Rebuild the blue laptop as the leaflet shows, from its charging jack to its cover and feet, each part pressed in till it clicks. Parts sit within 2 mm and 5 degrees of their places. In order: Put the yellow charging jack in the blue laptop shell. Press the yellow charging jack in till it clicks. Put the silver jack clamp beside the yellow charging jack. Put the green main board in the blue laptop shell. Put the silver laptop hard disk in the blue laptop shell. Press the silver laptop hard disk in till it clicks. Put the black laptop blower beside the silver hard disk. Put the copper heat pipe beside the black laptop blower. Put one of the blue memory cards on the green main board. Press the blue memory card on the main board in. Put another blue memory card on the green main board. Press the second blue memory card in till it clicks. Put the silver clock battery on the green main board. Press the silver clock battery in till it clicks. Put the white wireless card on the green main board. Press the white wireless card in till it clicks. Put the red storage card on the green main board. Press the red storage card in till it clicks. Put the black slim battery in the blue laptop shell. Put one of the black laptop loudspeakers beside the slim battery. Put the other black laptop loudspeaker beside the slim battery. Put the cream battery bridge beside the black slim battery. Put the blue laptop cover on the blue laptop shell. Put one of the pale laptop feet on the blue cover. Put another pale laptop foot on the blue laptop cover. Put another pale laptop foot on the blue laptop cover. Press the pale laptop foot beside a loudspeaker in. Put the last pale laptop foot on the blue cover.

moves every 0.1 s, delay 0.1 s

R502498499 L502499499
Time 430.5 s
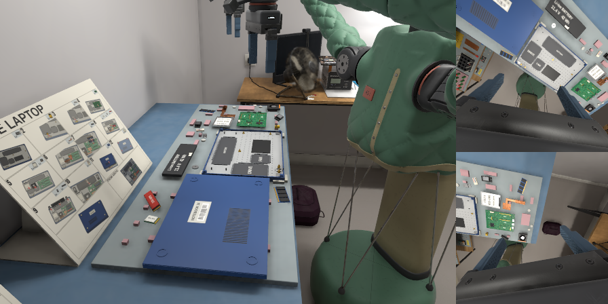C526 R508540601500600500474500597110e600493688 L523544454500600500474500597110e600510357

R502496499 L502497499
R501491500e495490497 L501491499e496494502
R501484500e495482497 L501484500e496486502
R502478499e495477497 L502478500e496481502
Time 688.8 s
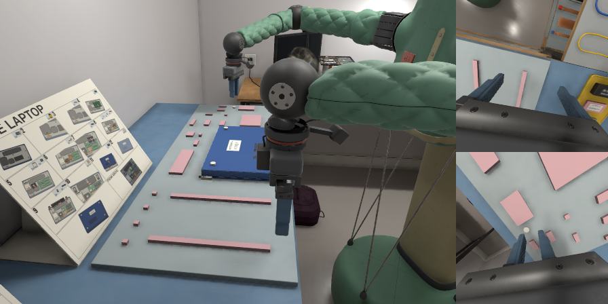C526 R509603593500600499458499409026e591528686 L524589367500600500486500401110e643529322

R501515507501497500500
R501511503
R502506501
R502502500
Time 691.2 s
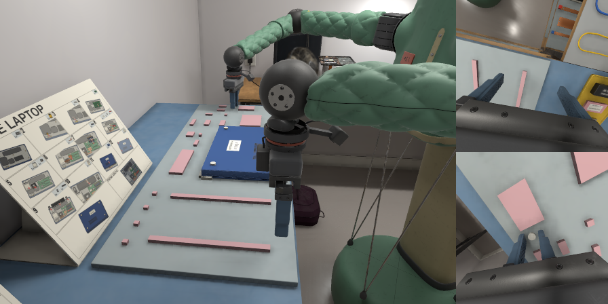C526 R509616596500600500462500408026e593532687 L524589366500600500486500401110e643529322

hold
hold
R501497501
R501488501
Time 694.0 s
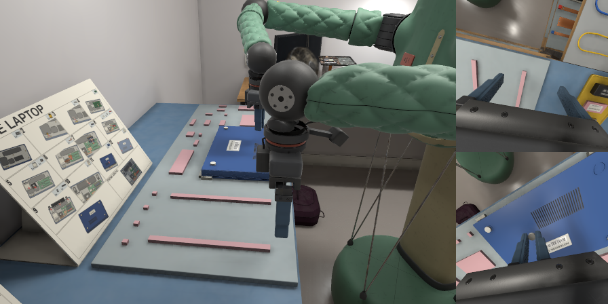C526 R527599485500600501462501408015e534518611 L524590366500600501486501401110e644530322

R509498447e487503445
R509498447e489505444
R508498449e491508445
R508500454e494507449
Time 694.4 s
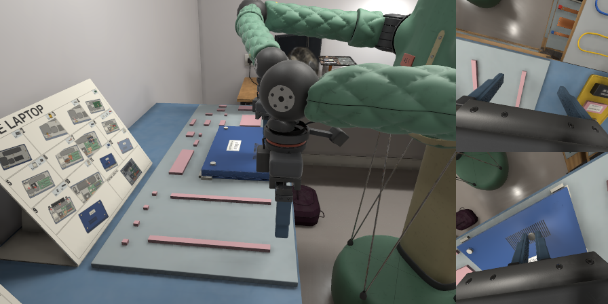C526 R531598461500600501462501408015e529518588 L524589366500600501486501401110e644530322

R507502459e496509454
R505507470e498510463
R503512483e498514478
R502512493e499513486
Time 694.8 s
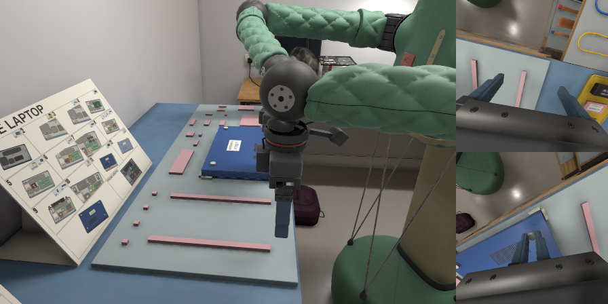C526 R533602445500600501462501408015e528519570 L524590366500600501486501401110e643530322

R501508499e499510491
R501506501
R501501501
hold
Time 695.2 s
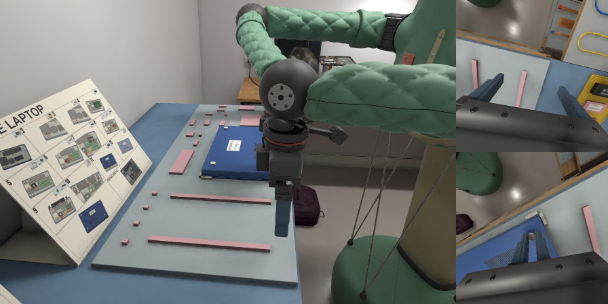C526 R534605443500600500462500408015e527522567 L524589366500600500486500401110e643529322

R501499501
hold
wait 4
R501498502
hold
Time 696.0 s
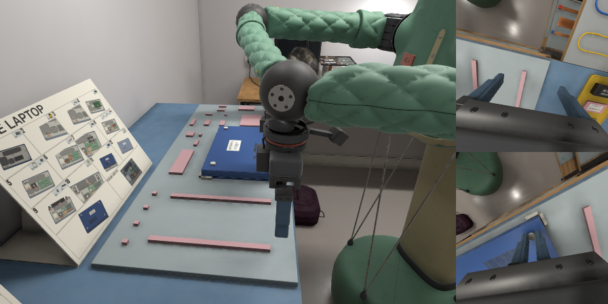C526 R534606444500600500462500408015e527523567 L524589366500600501486501401110e643530322

hold
hold
R499502501
R497505502
R498506502
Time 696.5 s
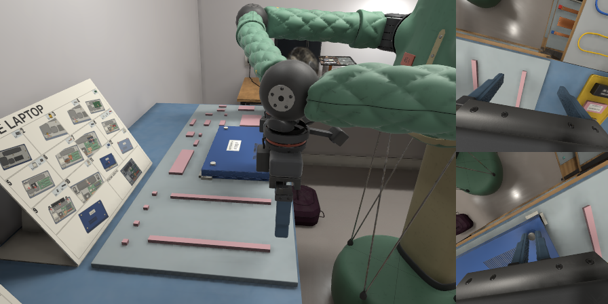C526 R533606444500600500462500408015e527523567 L524589366500600501486501401110e643530322

R500505501
R502503501
R502501501
hold
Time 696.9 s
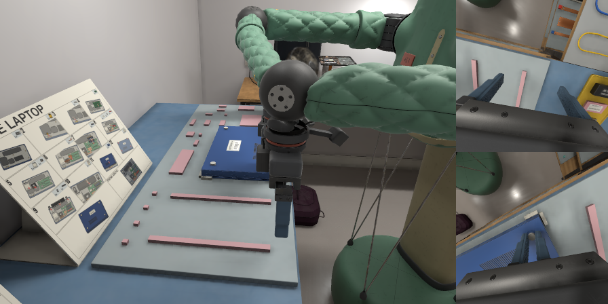C526 R533609444500600500462501408015e527525567 L524589366500600501486501401110e643530322

R501499501
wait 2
R501501501
R501503501
R501505501
R501507501
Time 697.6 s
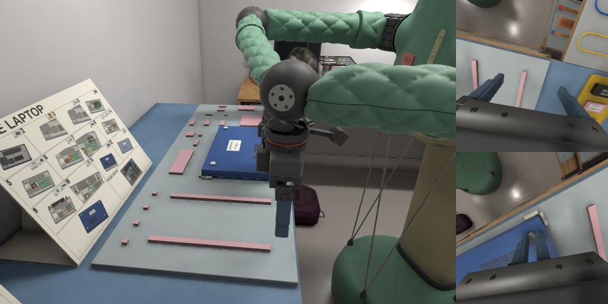C526 R533609444500600500462500408015e527525567 L524589366500600501486501401110e643530322

R501507501
hold
R501504501
R501501501
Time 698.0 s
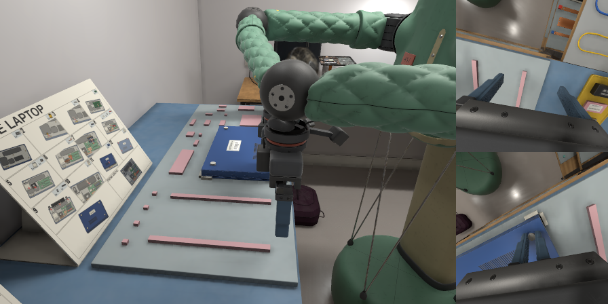C526 R533609444500600500462500408014e527526567 L524589366500600500486501401110e643530322

R501498501
R501496501
hold
hold
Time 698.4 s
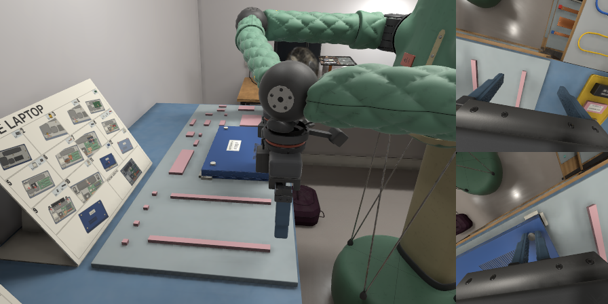C526 R533609444500600501462501408014e527526567 L524590366500600501486501401110e643530322

R501496501500500500536
hold
hold
R501497501
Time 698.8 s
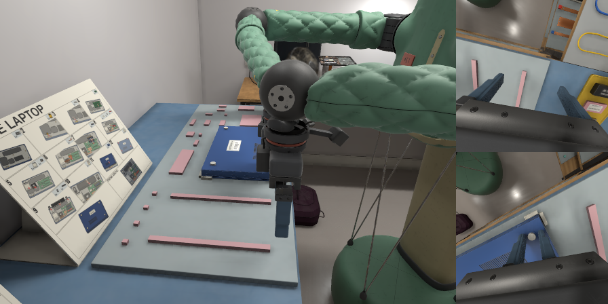C526 R533609444500600501462501408037e527525567 L524589366500600501486501401110e644530322

hold
hold
R501493501e500500497
R502482502e501491496
R502470508
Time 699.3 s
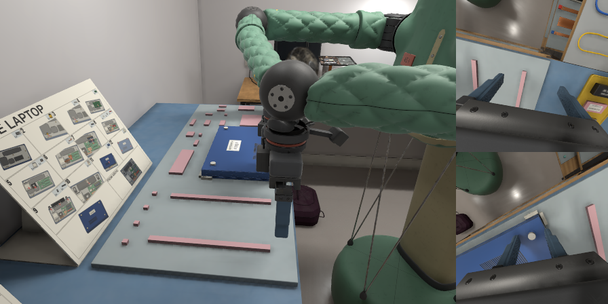C526 R533608444500600501462501408050e527524567 L524590366500600501486501401110e643530322

R503460517
R505457527
R507461536e504483532
R507468538e505485533
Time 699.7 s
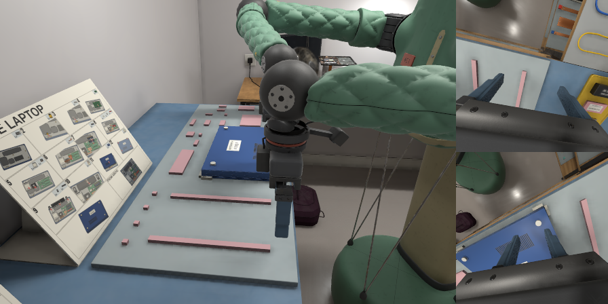C526 R534593450500600500462500408050e528516575 L524589366500600501486501401110e643530322

R505474532e505489527
R504481524
R503487515
R502493509
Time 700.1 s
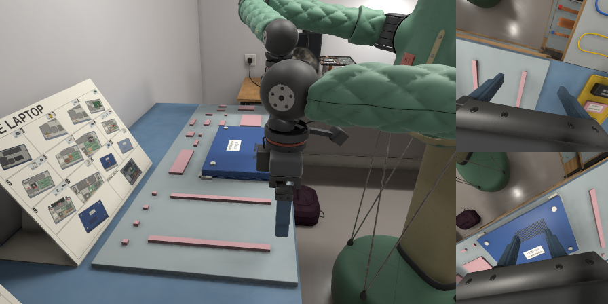C526 R535581464500600500462500408050e531509589 L524589366500600500486500401110e644530322

hold
hold
hold
hold
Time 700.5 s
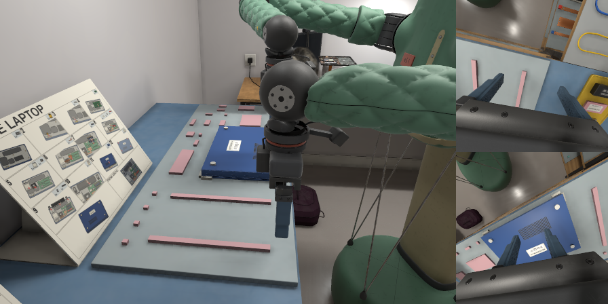C526 R536580466500600501462501408050e531508591 L524590366500600501486501401110e643530322

hold
hold
hold
hold
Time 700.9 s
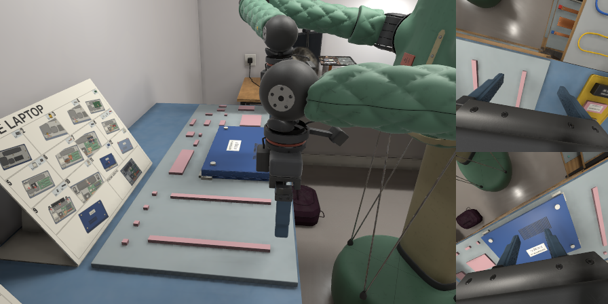C526 R536580466500600501462501408050e531508591 L524589366500600501486501401110e643530322

hold
hold
hold
hold
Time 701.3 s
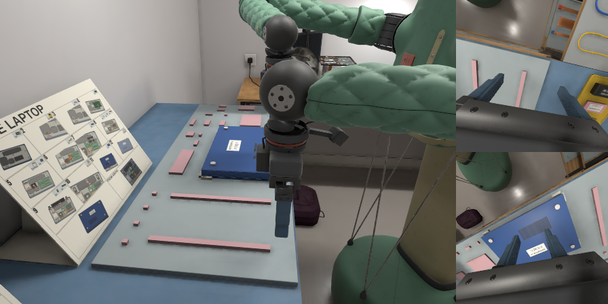C526 R536580466500600501462501408050e531508591 L524589366500600501486501401110e643530322

done
